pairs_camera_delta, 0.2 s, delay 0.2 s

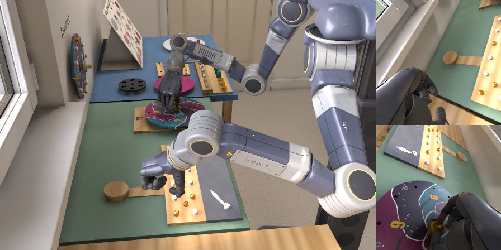R -49 -55 1487, 0 85 52, -29 50 -81, 10, tips 17 28 107, 18 63 108, 6 43 73, -10 40 65, -21 39 59. L -51 153 937, 1 85 52, 82 29 -49, 12, tips 17 -28 107, 18 -66 108, 6 -43 74, -10 -40 66, -22 -39 60. Base. Camera 760, -1 -85 -52

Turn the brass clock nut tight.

R: position x=+1 y=+0 z=+1 rotation rx=+0.4 ry=+30.9 rz=+18.7 grip=-10 thumb thumb_x=+1 thumb_y=+7 thumb_z=-3 index index_x=+1 index_y=-7 index_z=-3 middle middle_x=+0 middle_y=+0 middle_z=-2 ring ring_x=+0 ring_y=+0 ring_z=-3 little little_x=+1 little_y=+0 little_z=-3 | L: position x=+1 y=+0 z=+0 rotation rx=+0.1 ry=+0.0 rz=+0.0 grip=+1 thumb thumb_x=+0 thumb_y=+0 thumb_z=+0 index index_x=+0 index_y=+1 index_z=+0 middle middle_x=+0 middle_y=+0 middle_z=+0 ring ring_x=+0 ring_y=+0 ring_z=+0 little little_x=+0 little_y=+0 little_z=+0 | base forward=+0 left=+0 turn_left=+0.0
